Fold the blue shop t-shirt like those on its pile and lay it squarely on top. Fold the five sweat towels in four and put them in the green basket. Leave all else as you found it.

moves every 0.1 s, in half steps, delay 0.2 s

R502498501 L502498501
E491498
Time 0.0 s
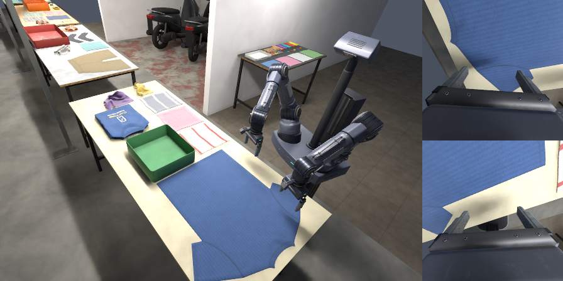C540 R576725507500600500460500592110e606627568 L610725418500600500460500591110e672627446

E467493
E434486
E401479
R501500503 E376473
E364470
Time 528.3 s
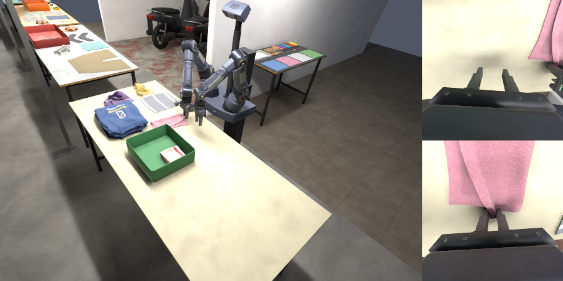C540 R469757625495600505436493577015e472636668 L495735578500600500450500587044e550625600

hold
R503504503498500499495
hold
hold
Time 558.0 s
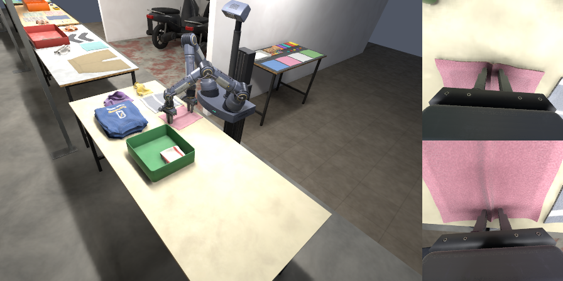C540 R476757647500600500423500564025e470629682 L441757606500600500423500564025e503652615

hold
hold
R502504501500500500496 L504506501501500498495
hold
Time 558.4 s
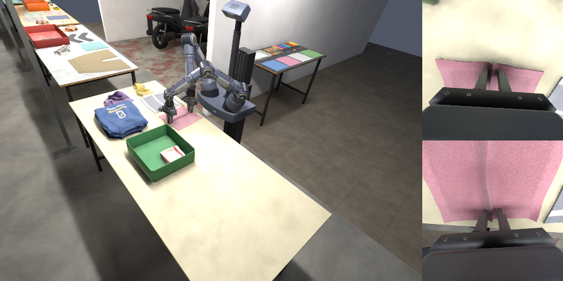C540 R476757647500600500423500564021e470629682 L441757606500600500423500564022e503652615

hold
hold
R502504501500500500496 L503506500500500500496
hold
hold
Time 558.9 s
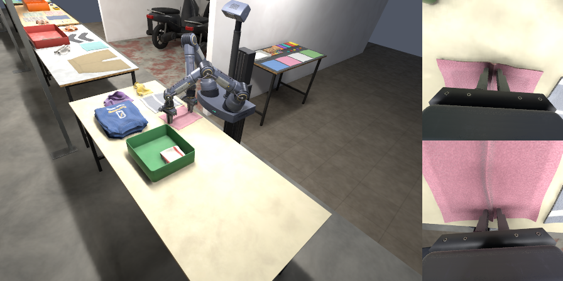C540 R476757647500600500423500564018e470629682 L441757606500600500423500564018e503652615

hold
R502504501501500498495 L504506501500500500496
hold
hold
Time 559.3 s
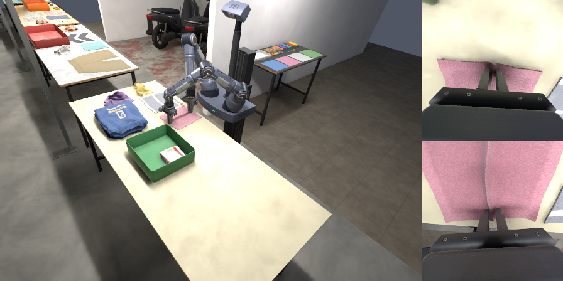C540 R476757647500600500423500564011e470629682 L441757606500600500423500564011e503652615

hold
R502504501500500500497 L503506500498500499497
hold
hold
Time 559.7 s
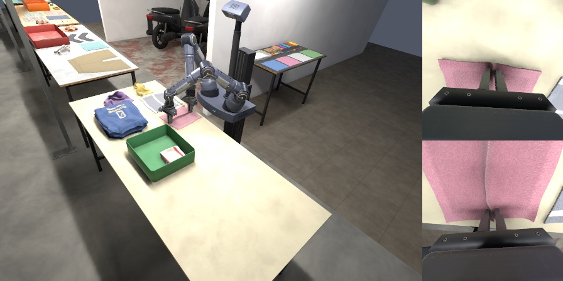C540 R476757647500600500423500564009e469629682 L441757606500600500423500564008e503652615

hold
R500504503500500500497 L502506501500500500497
R500504503500500500504
hold
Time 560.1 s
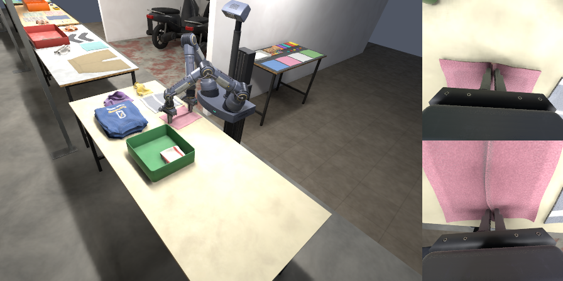C540 R476757647500600500423501564006e469629682 L441757606500600500423500564005e503652615

hold
R500504503502502501490
hold
hold
R500504503500500500500
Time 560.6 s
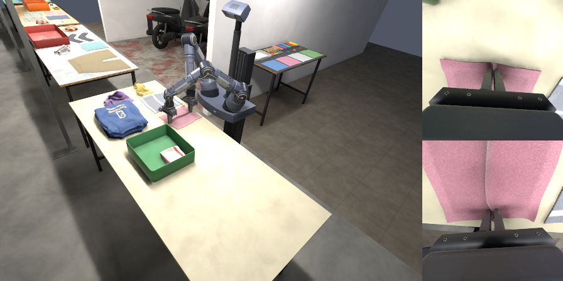C540 R476757647500600500424500565006e469629682 L441757606500600500423500564005e503652615

hold
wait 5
R500500503 L503500503
R500494503 L503494503502502501500
R500484503502502501500 L502484501
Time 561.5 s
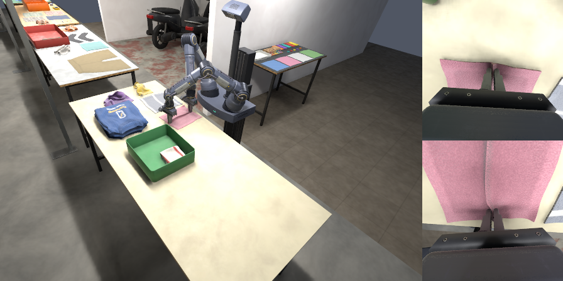C540 R476757647500600500424500564005e470629682 L441757606500600500423500564005e503652615

R502472501503502503500 L500472500503502503500
R503464500503502503500 L500464503503502503500
R503460500505502504500 L500460503503502503500
R501458498503502505500 L497456503503502505500
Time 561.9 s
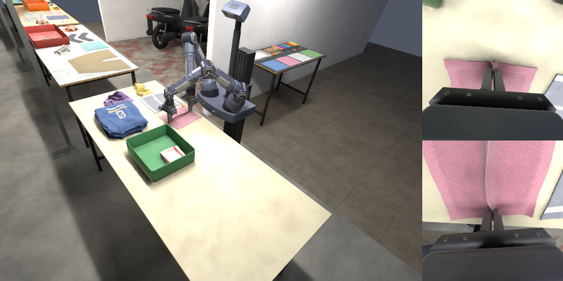C540 R476754647499600501424499565004e471627685 L441754606499600501424499565005e505650614

R503458497502502504500 L497458500503502505500
R503458497505502504500 L499458502505502504490
R503458497506504505500 L497458503505504504500
R501458496505506507500 L496458502505506507500
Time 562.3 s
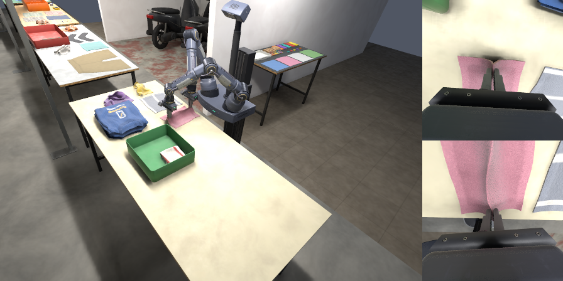C540 R476744647496600503425495566004e473624691 L440745606496600504425494566005e509645613

R503460497506506508500 L496458502506506508500
R504460495509506508500 L496458502509506508500
R502458494509506508500 L495458503509506508500
R501460493508506509500 L493458502511506509500
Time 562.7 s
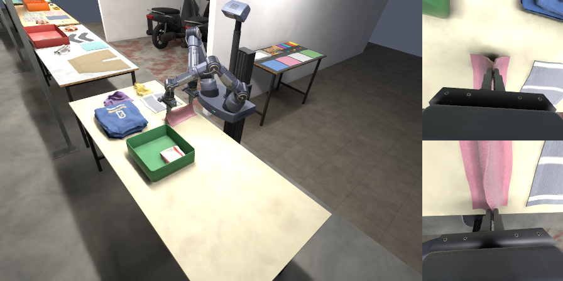C540 R476736646491599508428488569004e477621695 L439736607491599508428488569004e513642611

R502460494510506510500 L492458504510506510500
R501464496513508513500 L491464505513508513500
R498472496516510516500 L488472508516510516500
R496484499519508515500 L487482510517508517500
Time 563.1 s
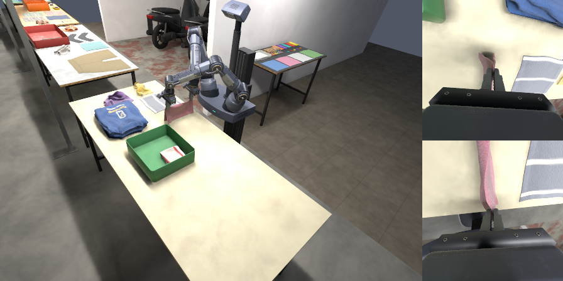C540 R476727644485598515433479571004e480620696 L437727607485598516433478571004e517639608

R496494502519506515500 L487494510519506515500
R497500503514504511500 L490498510514504511500
R497500503509504508500 L495500506509502508500
hold
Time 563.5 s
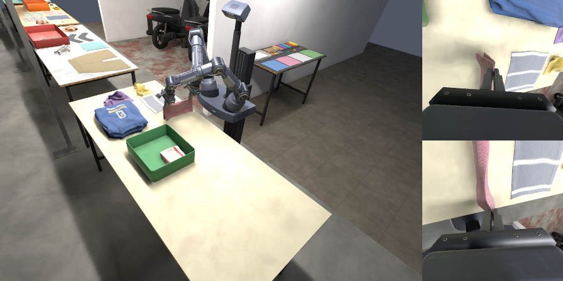C540 R475724644476593528440463571004e483621690 L434724609476593529440463571004e520640602

hold
R502500501 L500498503
hold
R502500501502500501500
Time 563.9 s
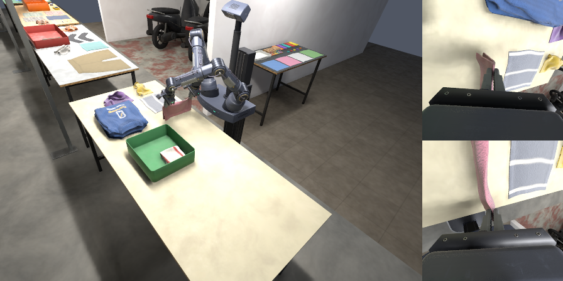C540 R475724644475592531441460570004e484621687 L433724610474591531441459570004e521641600

hold
hold
hold
hold
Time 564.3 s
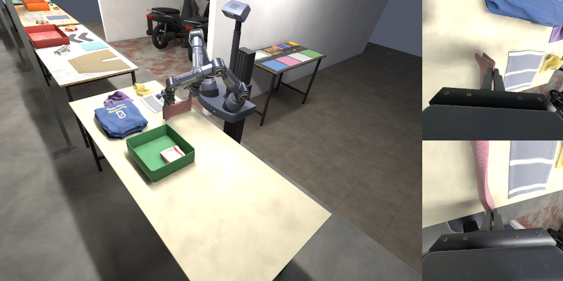C540 R475724644474591532441459570004e484622687 L433724610474591531441460570004e521641600

hold
hold
hold
hold
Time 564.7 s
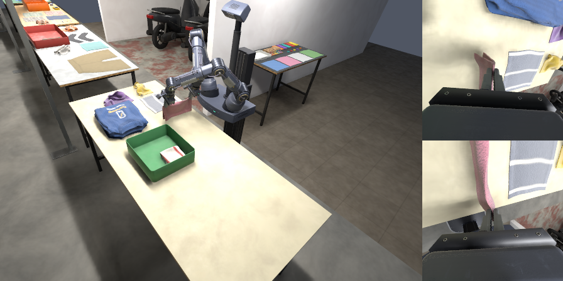C540 R475724644474591532441459570004e484622687 L433724610474591531441460570004e521641600

hold
hold
hold
hold
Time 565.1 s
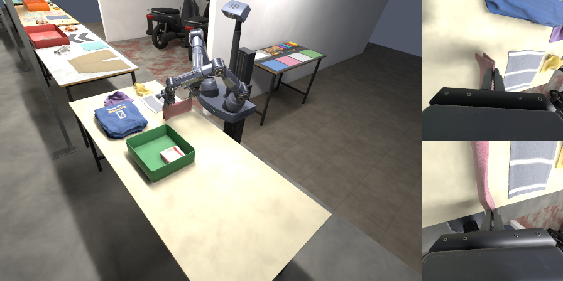C540 R475724644474591532441459570004e484622687 L433724610474591531441460570004e521641600

hold
hold
hold
R502502501 L502502501
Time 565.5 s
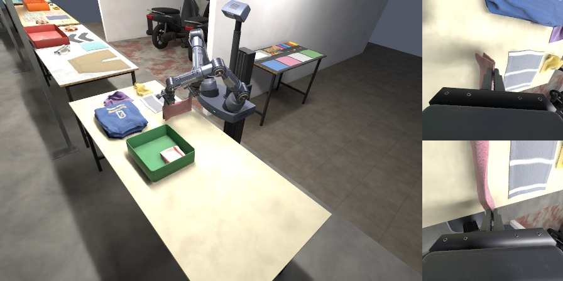C540 R475724644474591532441459570004e484622687 L433724610474591531441460570004e521641600

R502508501500500503500 L502506501502500501500
R503516500502500504500 L503514500503500503500
R505520497503500503500 L505520497505500504500
R509522492505500504500 L509524492505500504500
R514520486505500504500 L514522486505502504500
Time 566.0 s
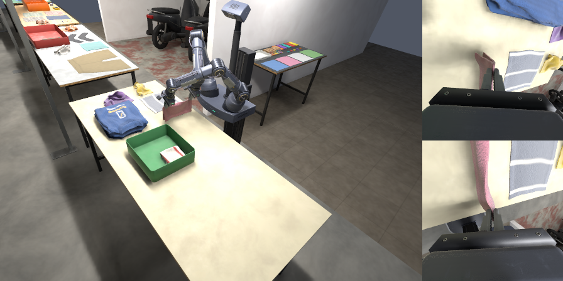C540 R475727644473591532442458570004e484622685 L433727609473591532441458569004e520641599

R518516481505500504500 L518516481505500504500
R519512480505500504500 L521512478505500504500
R521514478505500504500 L521512478505500504500
R519516480505500504500 L519514480506500505500
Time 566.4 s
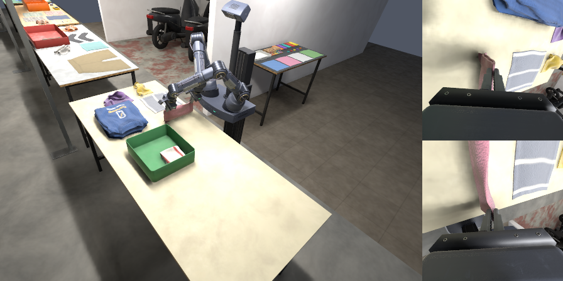C540 R478731640471589535443454568004e486625677 L436731606471589535443454568004e522643595

R518518481505500504500 L518518481505500507500
R517520483505500504500 L517520483503500505500
R517522483505500504500 L516520484505500504500
R516522484503500505500 L516522484505500504500
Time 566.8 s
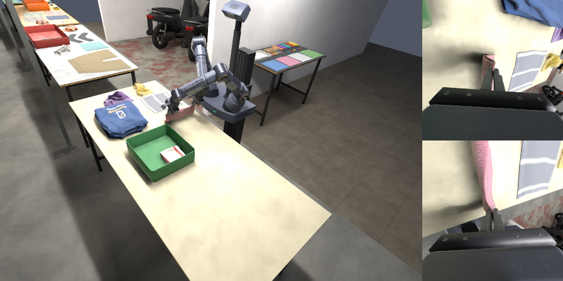C540 R482735636468587539444450566004e489628669 L440735601468586538445450566004e526644590

R516522484503500505500 L517522483505500504500
R516522484505500504500 L516522484505500504500
R516522484503500503500 L516522484
R516524484503500503500 L516524484503500503500
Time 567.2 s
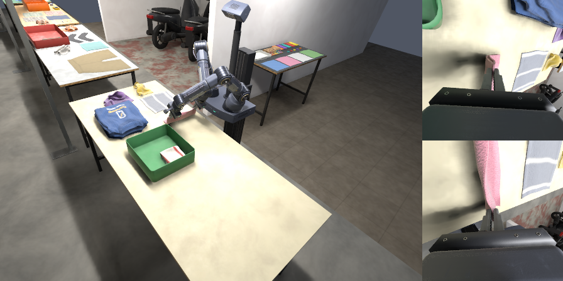C540 R485739632466585541446447565004e492633662 L443739598466585541446447565004e528646585

R516524484505500504500 L516522484505500504500
R516524484505500504500 L516524484505500504500
R514522486505500504500 L514522483505500504500
R514522486505500504500 L516522484505500504500
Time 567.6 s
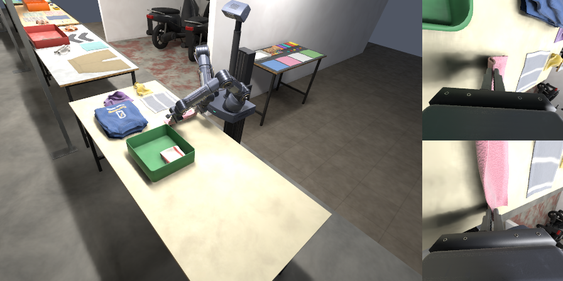C540 R488745628464582544447443563004e496638655 L447745594464582544447443563004e530650580

R514522483505500504500e509532471 L516522484506500505500
R516522484505500504500 L516522484506500505500
R514518486 L514518486
R513514487 L513514487
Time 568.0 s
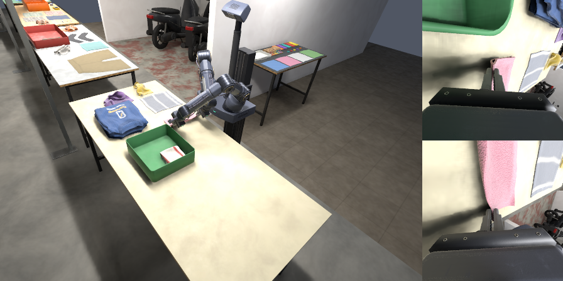C540 R491750624461580547449439561004e499644649 L450750590461579547449439561004e533654575

R510510490 L509508492
R507506495 L507506495
L504502498
hold
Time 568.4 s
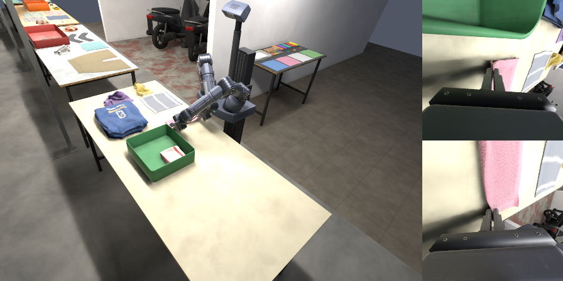C540 R494753621461579547449439561004e501649645 L452753587460579547449438560004e535657572

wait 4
R499500504 L497498503
hold
hold
L500498503
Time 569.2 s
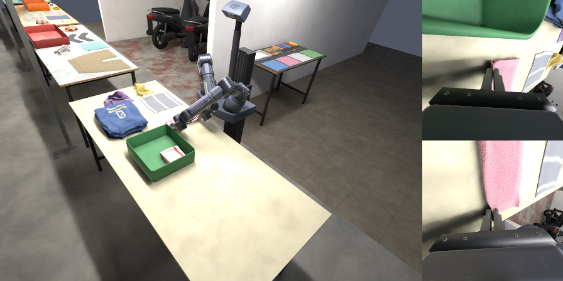C540 R494753621461579547449439561004e501649645 L452753587461579547449439560004e535657572

hold
R497498503500500500510 L499496504500500500510
R496496505 L498494506
R496494507502500501516 L496494507500500500516
R496494507 L496494507
R498494506500500500508 L498494506500500500504
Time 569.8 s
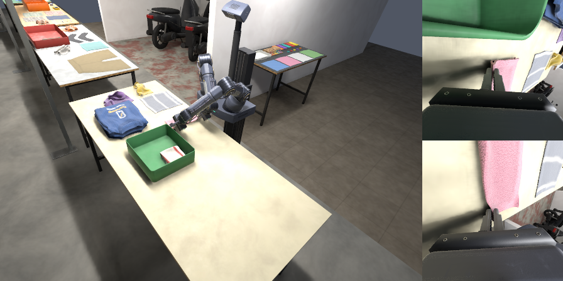C540 R494753622461579547449439561004e501649645 L452753587461579547449439560004e534657572

R498494506 L498494506
hold
hold
hold
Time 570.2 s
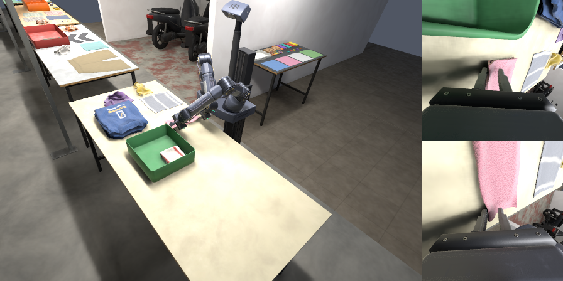C540 R493752623461579548449438560024e500648646 L451752588461579547449439560024e534656573

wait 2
R503496500 L504496498
R508494494 L508494494
R514490486 L513488487
R517484483 L517482483
R514476486494500498500 L516476484495500496500
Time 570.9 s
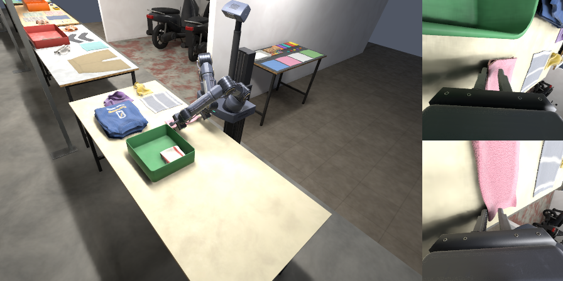C540 R494751622461579548449438560024e501648646 L452751587461579547449439560024e535656572

R509470489488500493504 L510470490489500491504
R504466495485500487500 L503466497483500489500
R503466500481500485506 L502466501481500485506
R502466501481500485500 L502466501481500485500
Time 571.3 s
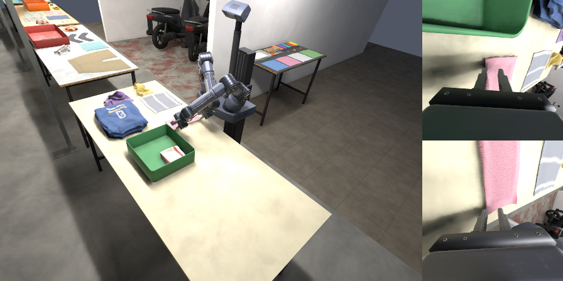C540 R497747618463582544448442563024e501646647 L455747584463582544447442562024e537651574

R500466503483500486500 L500464500483500486500
R499466504485500487500 L500466503485500487500
R499468504488500490500 L499466504486500489500
R499474504491500492500 L498474506491500492500
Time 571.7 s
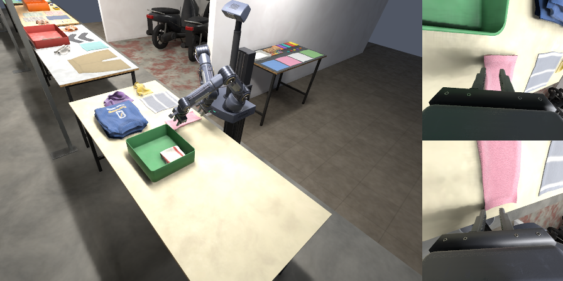C540 R497740618472590533442457569030e495637656 L455740583472590534442456569030e534644583

R499484504494500495503 L499484504494500495500
R500492503
hold
L500498503
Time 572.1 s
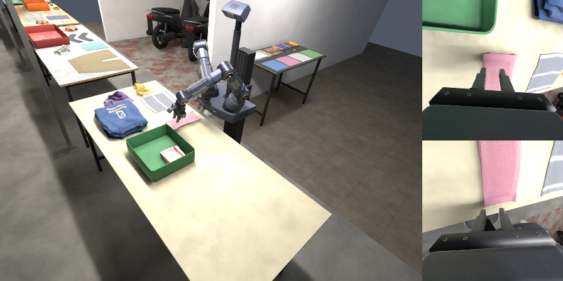C540 R496735619478594527440465572030e492632663 L455735584477594527440465571030e532640588

hold
hold
hold
R496496505498496499500 L503496500498504499503
R492494509495492496500 L507492495497508500505
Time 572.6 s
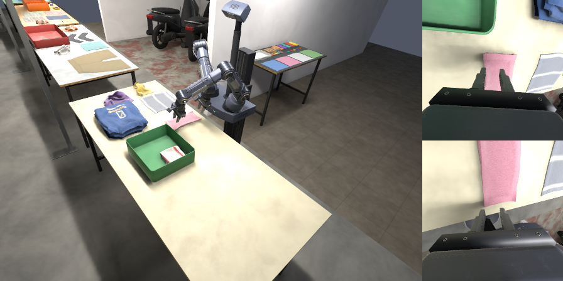C540 R496734619478594526440466572033e492632663 L455734584478594526439466572030e532640589

R488490518494486492500 L512488492497516500500
R481486523493482489504 L516486490496522499507
R474484528490476487500 L519484487494528498500
R473484530489474485507 L521484487495530496503
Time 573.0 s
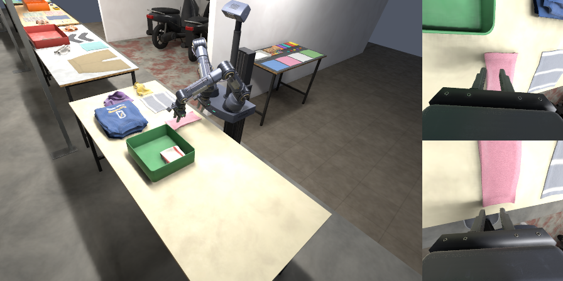C540 R495734620479595524436468570033e489630667 L456733583479594526443467575030e533640588

R473484530489472485500 L524484486495532496500
R473488527489472485500 L523486491493532496503
R471490525490472484500 L519490495493532496500
R471492525490472484504 L517492498494532498500
